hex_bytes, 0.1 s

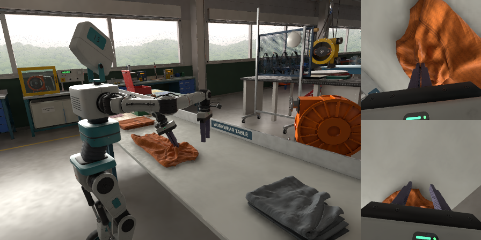R 125 455 1282, 0 100 0, -45 0 -89, 60. L -56 555 1437, 43 90 -4, -88 43 20, 4. Base. Camera 1417, -1 25 97, 100 5 0

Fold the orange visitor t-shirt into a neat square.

8008008008008008008778048067EF7FE7FA7F3F39800800800
